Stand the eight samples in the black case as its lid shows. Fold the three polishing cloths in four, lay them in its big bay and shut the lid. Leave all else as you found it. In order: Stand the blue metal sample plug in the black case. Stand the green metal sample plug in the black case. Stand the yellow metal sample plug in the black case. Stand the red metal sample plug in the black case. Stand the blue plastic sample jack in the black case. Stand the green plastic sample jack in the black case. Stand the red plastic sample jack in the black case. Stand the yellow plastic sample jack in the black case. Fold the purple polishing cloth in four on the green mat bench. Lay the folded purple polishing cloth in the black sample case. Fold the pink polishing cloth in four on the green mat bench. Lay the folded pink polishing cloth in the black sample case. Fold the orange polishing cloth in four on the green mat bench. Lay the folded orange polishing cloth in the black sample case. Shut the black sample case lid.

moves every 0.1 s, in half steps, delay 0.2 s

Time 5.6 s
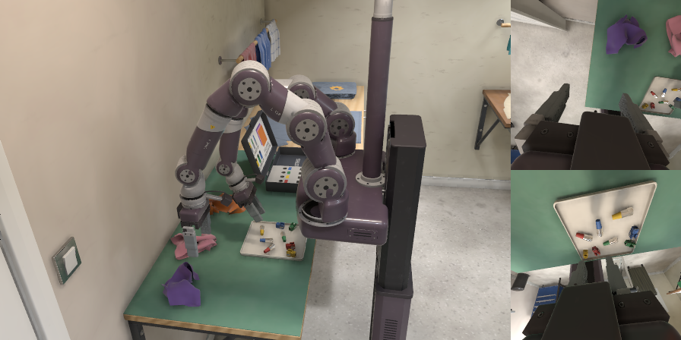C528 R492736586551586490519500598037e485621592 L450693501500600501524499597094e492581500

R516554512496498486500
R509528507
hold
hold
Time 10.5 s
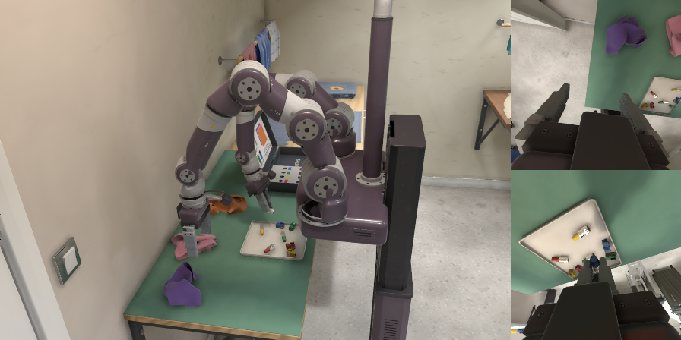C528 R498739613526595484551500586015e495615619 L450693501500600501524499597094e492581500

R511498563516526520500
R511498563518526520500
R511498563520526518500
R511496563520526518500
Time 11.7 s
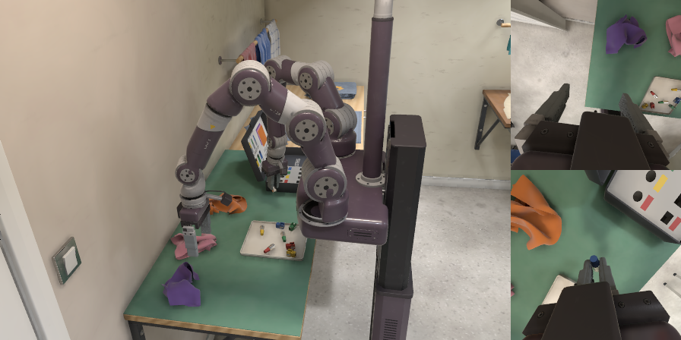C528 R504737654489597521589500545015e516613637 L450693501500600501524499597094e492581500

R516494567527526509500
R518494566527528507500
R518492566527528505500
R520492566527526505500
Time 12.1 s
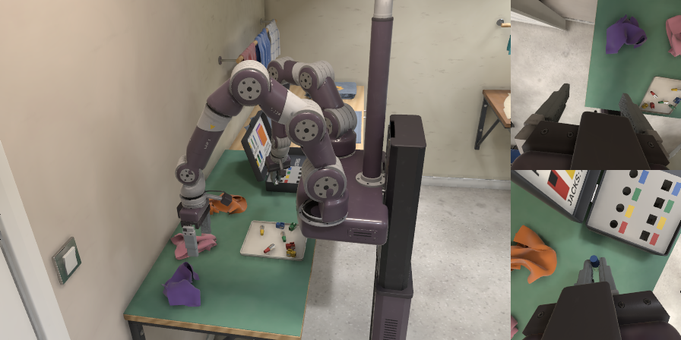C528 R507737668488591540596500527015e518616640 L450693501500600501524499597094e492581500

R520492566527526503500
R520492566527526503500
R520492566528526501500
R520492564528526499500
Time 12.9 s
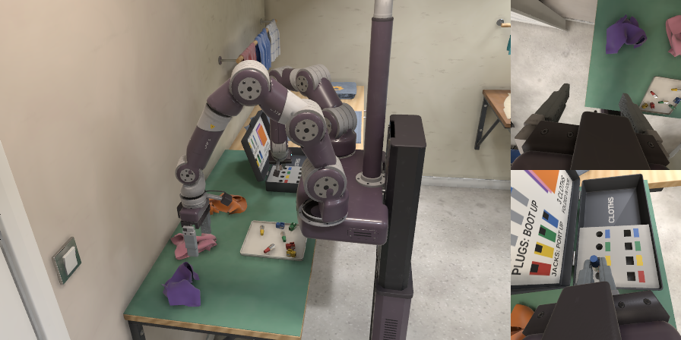C528 R515734695507570571599500490015e517627646 L450693501500600501524499597094e492581500

R518532564512512499500
R515538557
R511536541
R509526529
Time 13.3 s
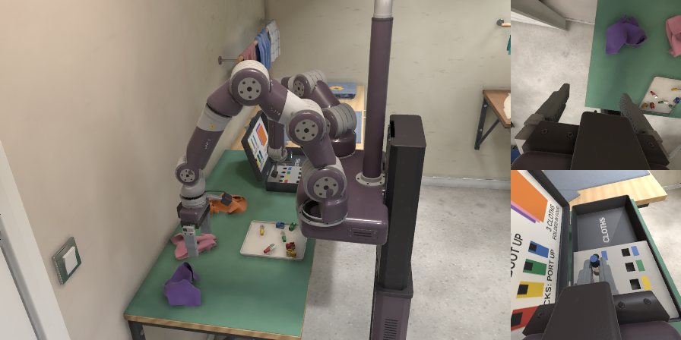C528 R519741711517562577598500479015e519638652 L450693501500600501524499597094e492581500

R504512514
hold
R500498498
hold
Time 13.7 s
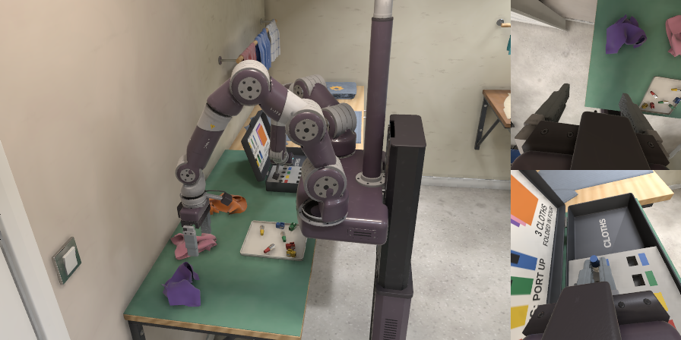C528 R520744715517562577598500479015e520643654 L450693501500600501524499597094e492581500

hold
R502498498
hold
R502498496
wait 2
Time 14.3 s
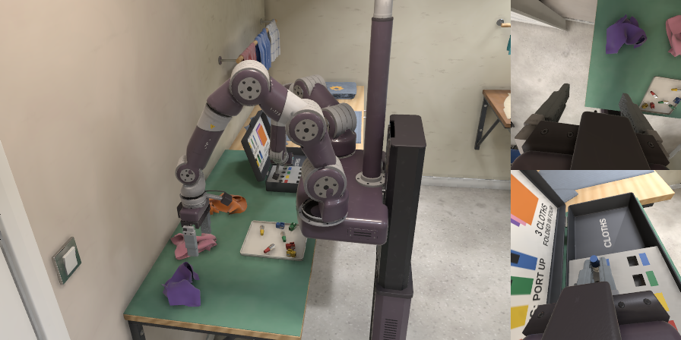C528 R520744715516562577598500479015e520643654 L450693501500600501524499597094e492581500

hold
R500500500502500500500
R500502504504500500500
R499504506506500499500
R498504504506500499500
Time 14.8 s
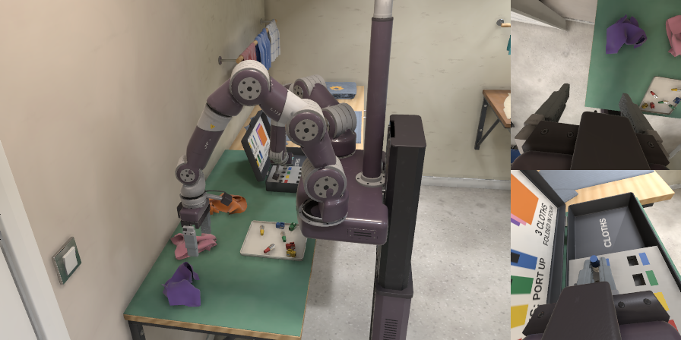C528 R520745715517561577598500479015e520644654 L450693501500600501524499597094e492581500

hold
R500498500
hold
hold
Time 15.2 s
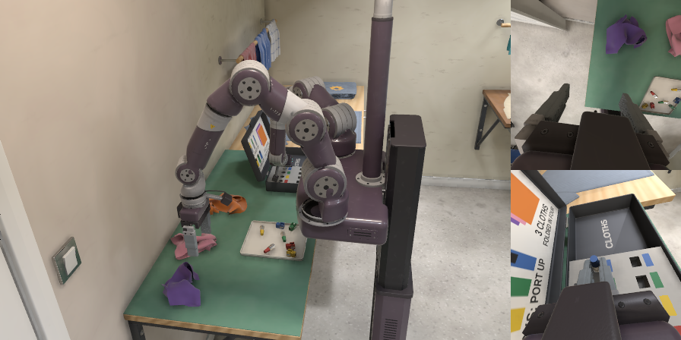C528 R519746716517559579598500479015e520646654 L450693501500600501524499597094e492581500

R502500498
R502504498
R502506498
R502508498
R502508498
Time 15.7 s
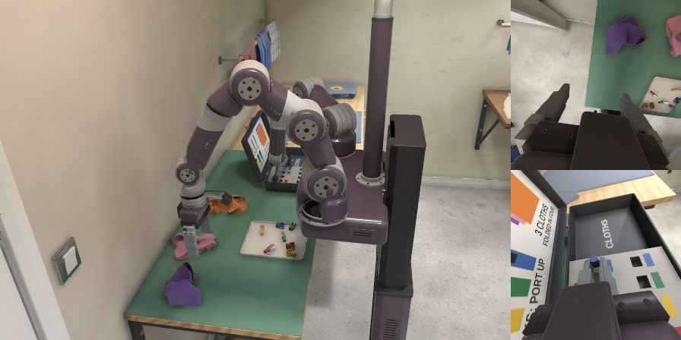C528 R519747717517559579598500479015e520647654 L450693501500600501524499597094e492581500

R502504498
hold
hold
R502498498500500502515
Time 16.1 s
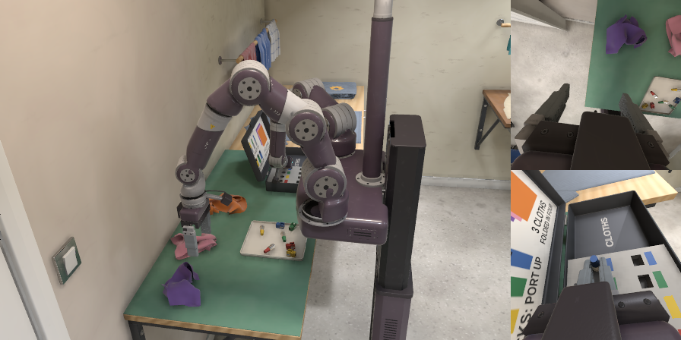C528 R519748717517559579598500479015e520649654 L450693501500600501524499597094e492581500

hold
R502498498500500500500
hold
hold
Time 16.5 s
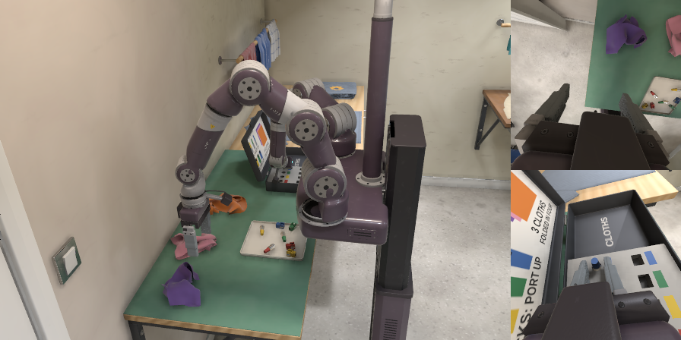C528 R519749717517559579598501479030e520649654 L450693501500600501524499597094e492581500

hold
R498472486
R494448470
R490434453496490500500
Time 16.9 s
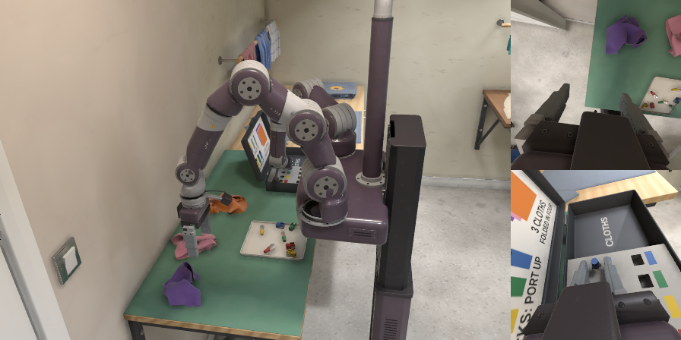C528 R519748716517559579598500479030e519647653 L450693501500600501524499597094e492581500

R489436443490480501500
R489454443486472504500
R490478451484468502500
R493496455482466502500
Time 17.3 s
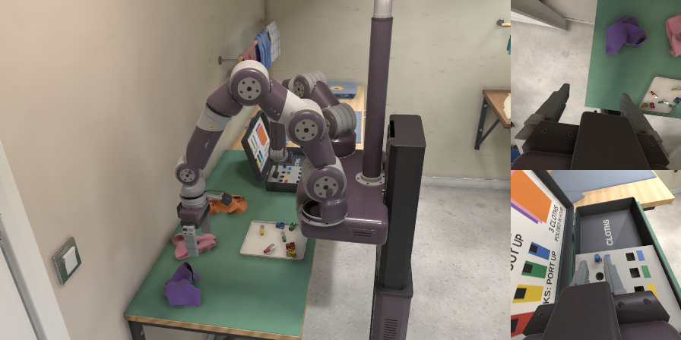C528 R517736707509562578599501488030e520631650 L450693501500600501524499597094e492581500

R493498457482466500500
R493498455480464500500
R492498453482464498500
R494498450482464498500
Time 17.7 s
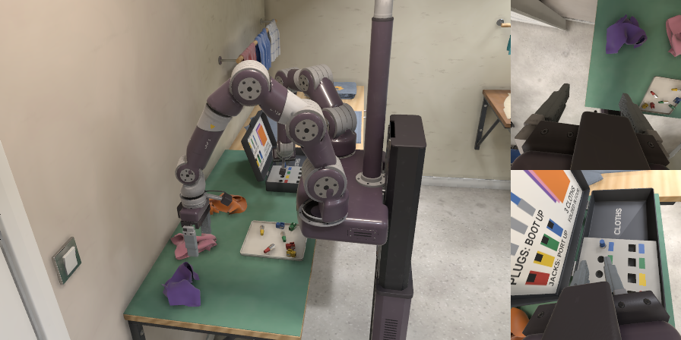C528 R515734697491571570599501512030e526624649 L450693501500600501524499597094e492581500

R496498452481466496500
R496498452481466494500
R496498452481464494500
R494498452481464494500
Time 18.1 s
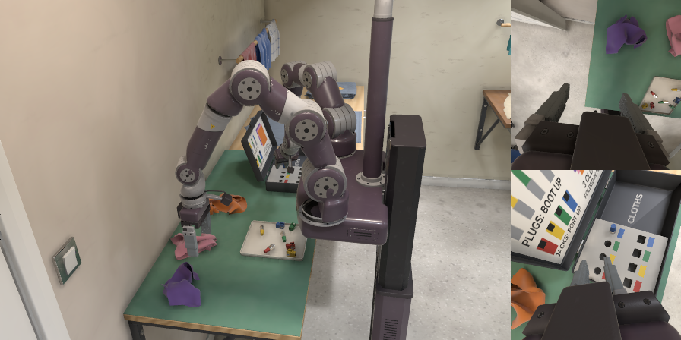C528 R514734688477580556593501536030e531619649 L450693501500600501524499597094e492581500

R498498450481464492500
R498496450483466490500
R500498450482466488500
R500498452484464488500
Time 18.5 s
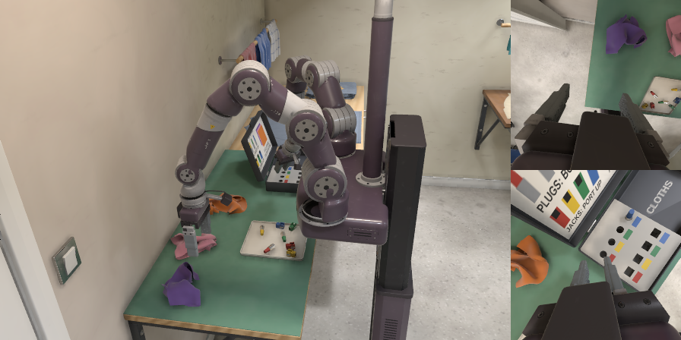C528 R513734678470587539581502558030e533615649 L450693501500600501524499597094e492581500

R500498452484464488500
R500498452484466486500
R502498451486466484500
R502498451488466483500
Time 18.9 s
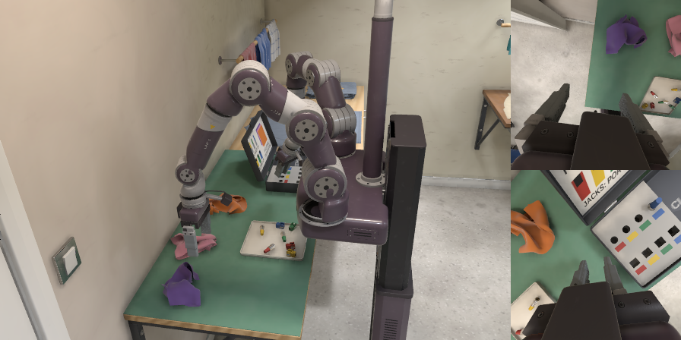C528 R513734669471593522565502576030e533611649 L450693501500600501524499597094e492581500

R502498451488466483500
R504500451488464483500
R505500453490466483500
R505500453492466483500
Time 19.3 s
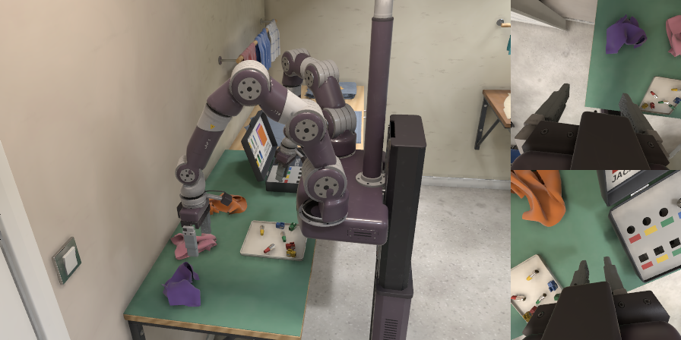C528 R513734659480598507545503589030e528609647 L450693501500600501524499597094e492581500

R505500453494466481500
R505500455496466480500
R505498455496466480500
R507498457498466482500
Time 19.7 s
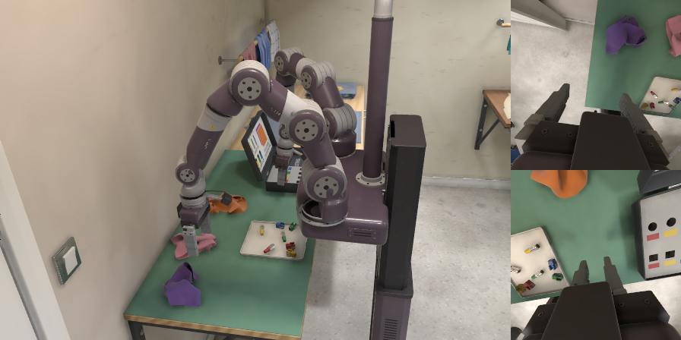C528 R513734650492600499522503597030e521608644 L450693501500600501524499597094e492581500

R507500457498466482500
R505500457500466482500
R505502459502466480500
R505502459502466482500
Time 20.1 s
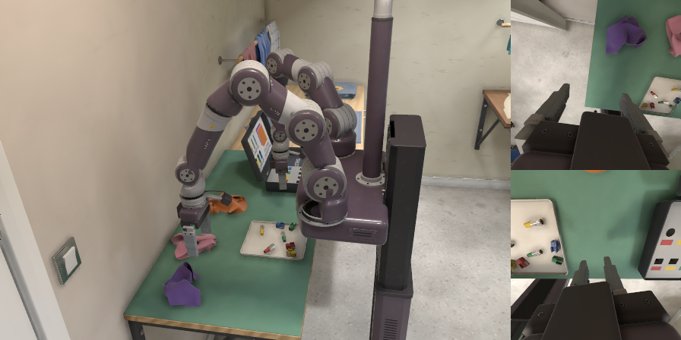C528 R514734640508600498495503600030e514608637 L450693501500600501524499597094e492581500

R505500459502466482500
R505500461504466483500
R506500463506466483500
R506500463506466483500
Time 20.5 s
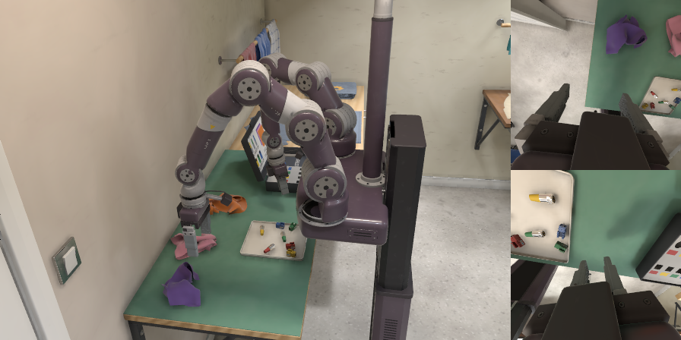C528 R514734633520598503474503596030e507609627 L450693501500600501524499597094e492581500

R505500461506466485500
R504502463508466485500
R502502466509466487500
R502502466509466487500
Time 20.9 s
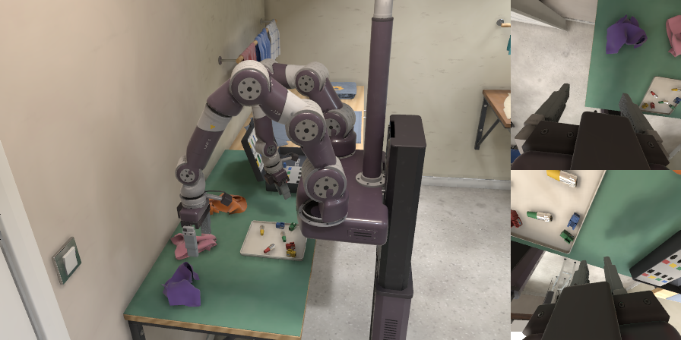C528 R515735625529595514451502587030e501612614 L450693501500600501524499597094e492581500

R500502466509464489500
R500502466511464489500
R500502466511464491500
R500502466511464493500
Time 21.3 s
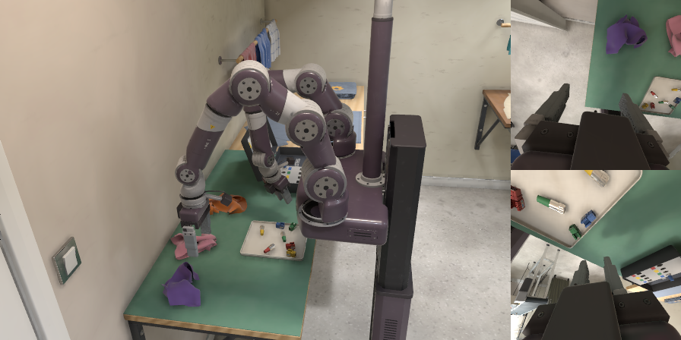C528 R515735618532590529430502572030e496615599 L450693501500600501524499597094e492581500

R500502468511464493500
R498502468511464493500
R498504466509464493500
R496504466509464495500
